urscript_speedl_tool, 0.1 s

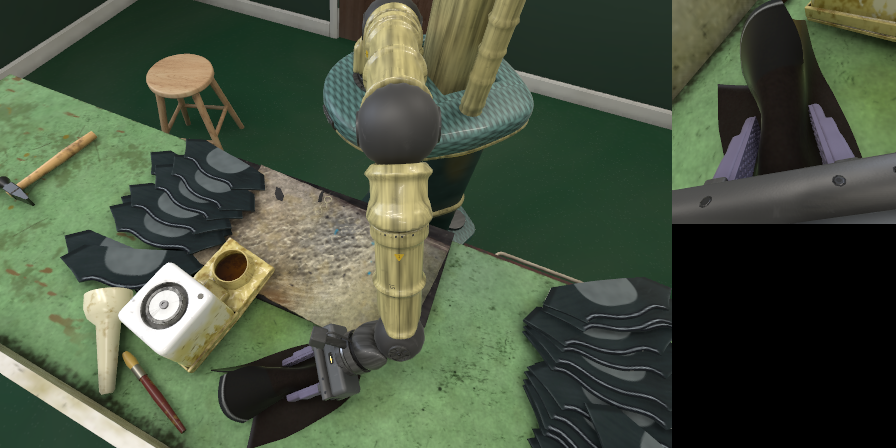R -75 720 146, -77 61 -16, -21 0 98, 49. Camera 758, 0 84 55, 100 0 0

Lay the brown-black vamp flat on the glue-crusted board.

speedl(in_tool([0.116, 0.025, -0.110, 0.00, -0.03, 0.01]), a=5)
rq_move(156)
